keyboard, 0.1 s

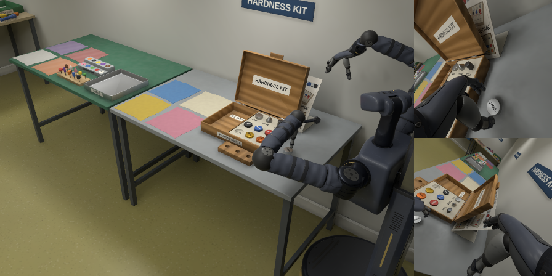R 625 763 1722, 0 100 0, -69 0 72, 96, tips 15 -12 123, 21 106 124, 4 106 125, -13 107 122, -28 104 102. L 396 1058 1582, -1 100 0, 7 0 -100, 62, tips 15 -8 124, 24 -85 125, 7 -86 125, -10 -40 66, -22 -39 60. Base. Camera 1123, -1 55 84, 100 1 0

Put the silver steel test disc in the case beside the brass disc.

L> f7
